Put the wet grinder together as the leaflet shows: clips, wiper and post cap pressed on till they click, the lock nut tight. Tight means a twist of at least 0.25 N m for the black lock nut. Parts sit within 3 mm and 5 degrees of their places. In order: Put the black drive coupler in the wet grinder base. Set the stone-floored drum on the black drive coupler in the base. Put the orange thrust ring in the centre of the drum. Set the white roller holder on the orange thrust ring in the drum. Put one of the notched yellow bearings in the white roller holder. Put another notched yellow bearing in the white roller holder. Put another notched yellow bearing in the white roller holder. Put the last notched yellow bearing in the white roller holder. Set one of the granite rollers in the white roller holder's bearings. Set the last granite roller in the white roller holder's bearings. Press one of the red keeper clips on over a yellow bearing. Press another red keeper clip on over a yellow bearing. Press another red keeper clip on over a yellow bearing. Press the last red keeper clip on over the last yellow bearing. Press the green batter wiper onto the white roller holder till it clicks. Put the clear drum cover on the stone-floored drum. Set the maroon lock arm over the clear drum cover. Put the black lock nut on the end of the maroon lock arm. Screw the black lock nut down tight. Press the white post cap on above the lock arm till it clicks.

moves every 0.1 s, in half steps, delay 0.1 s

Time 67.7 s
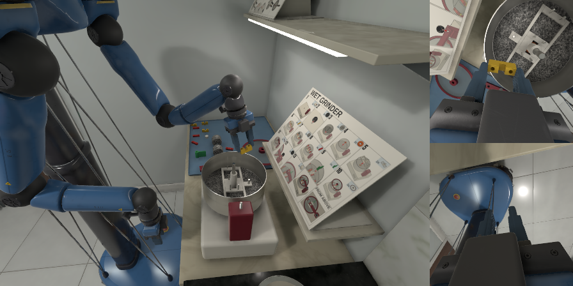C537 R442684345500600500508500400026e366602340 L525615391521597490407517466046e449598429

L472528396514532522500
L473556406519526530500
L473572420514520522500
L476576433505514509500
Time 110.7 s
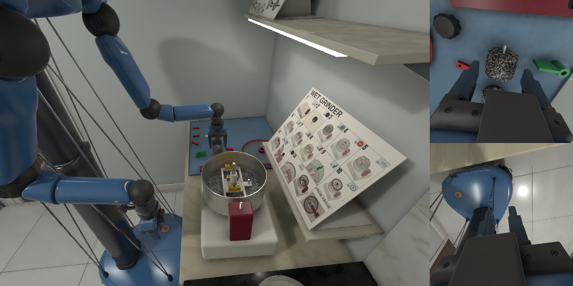C537 R442675345500600500508500400026e366593340 L499677475499600500400499491074e424603456

L500532500
L500518500
hold
hold
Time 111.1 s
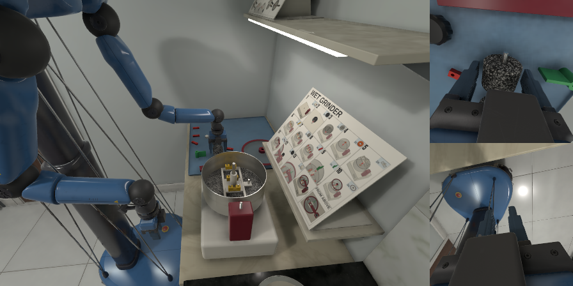C537 R442675345500600500508500400026e366593340 L499684475499600500400499492074e426602456

L498498500500500500460
L498500500500500500460
L500500500500500500460
L500500500500500500460
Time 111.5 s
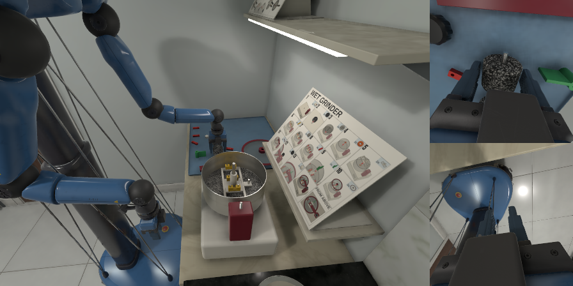C537 R442675345500600500508500400026e366593340 L499684475499600500400499492062e425602456

L500498500500500500460
L500498500500500500490
L500494498500500500490
L501474490500500500490
L504450480500500498500
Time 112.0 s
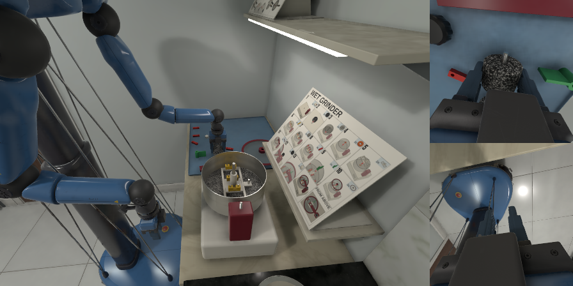C537 R442675346500600500508500400026e366593340 L499683474499600500400499491059e425602456

L507426459500500496500
L510412435501500492500
L511410421502500482500
L514408413501502474500
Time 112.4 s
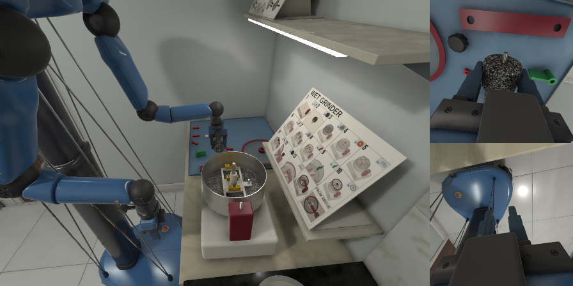C537 R442675346500600500508500400026e366593340 L501667463505600501400505491059e420603453

L517406411497502473500
L519406412495502477500
L518406414493502487500
L520406414492502497500
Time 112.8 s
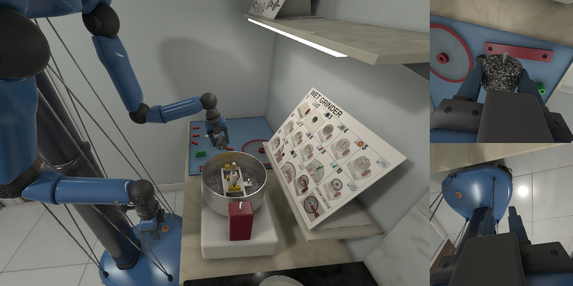C537 R442675345500600500508500400026e366593340 L505646444523597499403523492059e413605450

L521406412494502501500
L521408410494502501500
L521414404494502501500
L520424396494502501500
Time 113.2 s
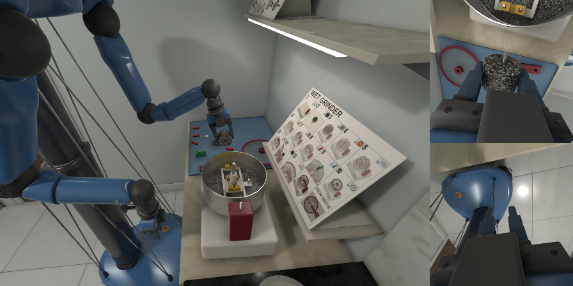C537 R443675346500600500508500400026e366593340 L509626424523597494403522493059e423603446

L517438387494504501500
L516450381494504501500
L515460377494502501500
L513468377494502503500
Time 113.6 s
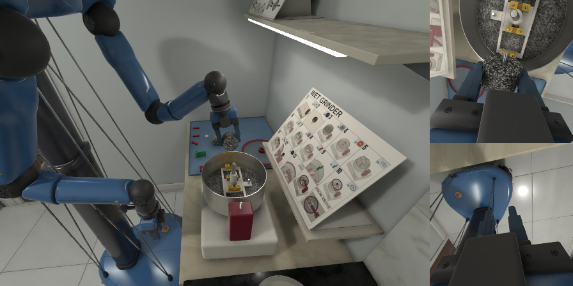C537 R442675345500600500508500400026e366593340 L513614399521597490402521494059e436597436

L510484382499502510500
L507504392504500517500
L504538412511500523500
L501570438517500526500
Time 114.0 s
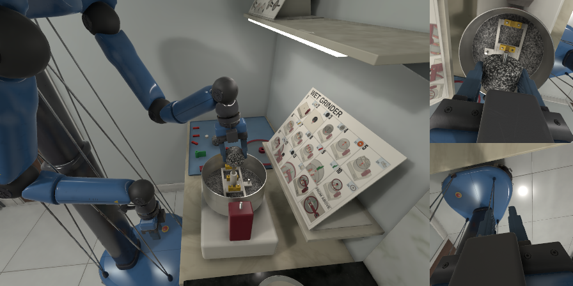C537 R442675345500600500508500400026e366593340 L515613374511599492401511495059e446588422

L501592462512500520500
L500600480
L499586492500500502500
L498564500
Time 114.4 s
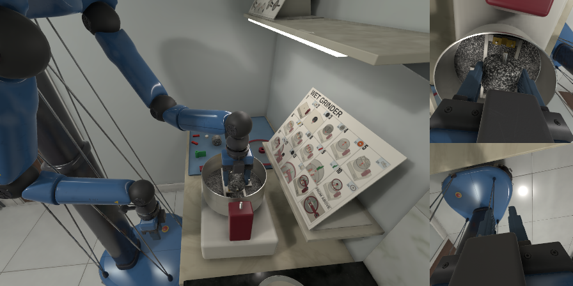C537 R443675345500600500508500400026e366593340 L515634365499600500400499495059e452582414

L500534502
hold
hold
hold
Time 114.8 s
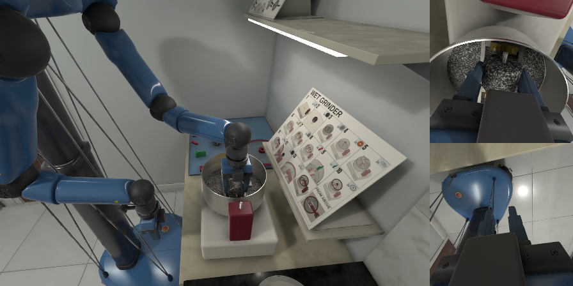C537 R442675345500600500508500400026e366593340 L515640366499600499400499495059e451582414

L500508500
L502518500
L500518500500498498500
L500516500
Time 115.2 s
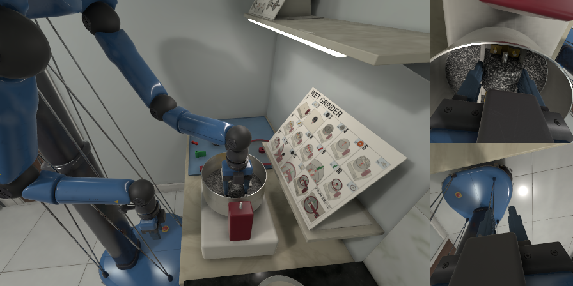C537 R442675345500600500508500400026e366593340 L515643365499600500400499495059e452581414

L500520500
L500522500
L500512500
L500502500
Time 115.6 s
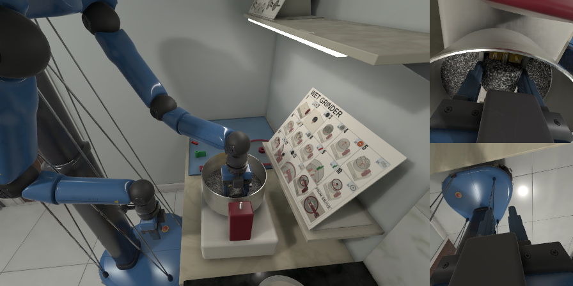C537 R442675345500600500508500400026e366593340 L515648365500600500400500494059e452581414

hold
hold
L500504500500500500510
L500504500500500500509
hold
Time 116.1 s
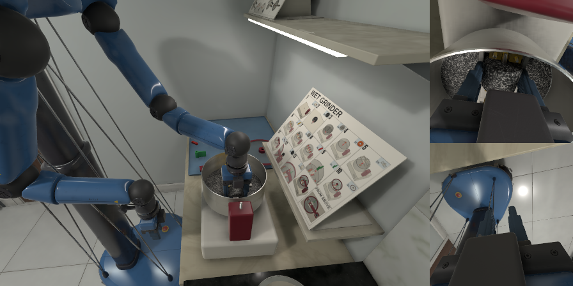C537 R442675345500600500508500400026e366593340 L515648365500600500400500494059e452581413

hold
hold
hold
hold
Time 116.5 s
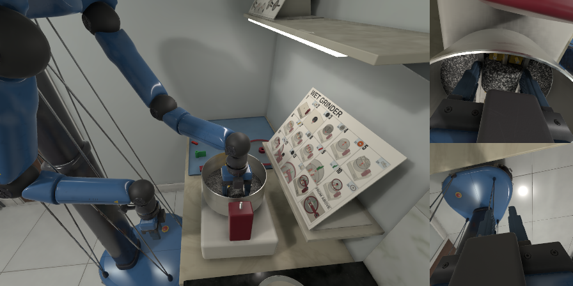C537 R443675345500600500508500400026e366593340 L515649365500600500400500494068e452581413

hold
L498474502500500500505
L500444504
L502422514
L504414531498500498500
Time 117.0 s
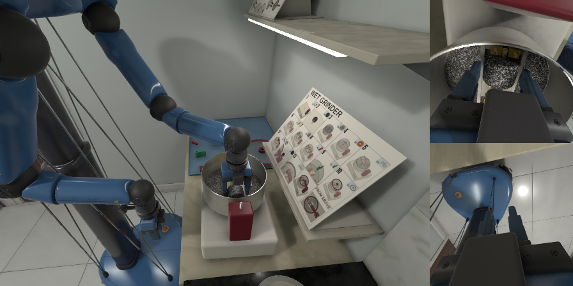C537 R442675345500600500508500400026e366593340 L515644366500600500400500494068e451582414

L508428553491500487500
L509448576485500476500
L506466599487500474500
L506480618493500477500
